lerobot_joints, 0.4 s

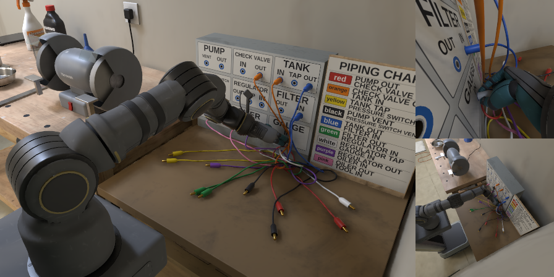R joints 15 73 37 67 69 -77 13, 666 -104 62, 77 -33 -54, -41 -91 -2, 0, tips 3 34 102, 16 50 106, 6 38 52. Torso joints 543. Base. Camera -118 -407 550, 69 51 -51, 59 -81 -1
{"j1.pos": 15.0, "j2.pos": 72.6, "j3.pos": 36.9, "j4.pos": 66.8, "j5.pos": 68.9, "j6.pos": -77.4, "j7.pos": 13.1, "grip.pos": 0, "thumb_x.pos": 3.0, "thumb_y.pos": 34.3, "thumb_z.pos": 102.1, "index_x.pos": 15.6, "index_y.pos": 49.9, "index_z.pos": 105.5, "middle_x.pos": 5.8, "middle_y.pos": 38.0, "middle_z.pos": 52.2, "t1.pos": 542.6, "forward.pos": 0.0, "left.pos": 0.0, "turn_left.pos": 0.0}

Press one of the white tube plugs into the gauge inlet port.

{"j1.pos": 14.7, "j2.pos": 73.2, "j3.pos": 37.1, "j4.pos": 65.2, "j5.pos": 68.9, "j6.pos": -76.5, "j7.pos": 12.1, "grip.pos": 0, "thumb_x.pos": 14.5, "thumb_y.pos": 50.9, "thumb_z.pos": 95.9, "index_x.pos": 16.7, "index_y.pos": 28.5, "index_z.pos": 96.4, "middle_x.pos": 5.7, "middle_y.pos": 38.0, "middle_z.pos": 52.1, "t1.pos": 542.5, "forward.pos": 0.0, "left.pos": 0.0, "turn_left.pos": 0.0}
